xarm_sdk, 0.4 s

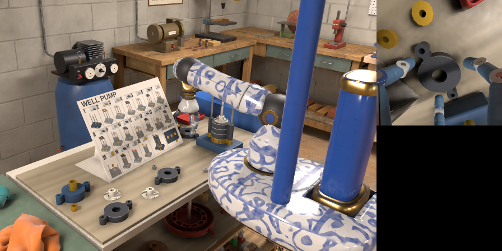R 593 -224 42, -1 0 -100, -86 -51 1, 88, tips 0 -52 147, 45 26 147, -45 26 147. Base. Camera -420 961 737, 60 -70 -40, -75 -66 4
arm.set_servo_cartesian([592.9, -224.0, 42.1, 179.5, 0.1, -59.2])
arm.set_gripper_position(525)
arm.move_thumb(0.0, -52.0, 146.7)
arm.move_index(45.0, 25.9, 146.6)
arm.move_middle(-44.8, 25.7, 147.0)
base.move(0.0, 0.0, 0.0)

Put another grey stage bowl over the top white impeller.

arm.set_servo_cartesian([593.4, -225.0, 32.0, 179.6, 0.1, -59.2])
arm.set_gripper_position(330)
arm.move_thumb(0.0, -37.3, 146.8)
arm.move_index(33.3, 19.0, 146.7)
arm.move_middle(-33.2, 18.7, 147.0)
base.move(-0.1, 0.2, 0.0)
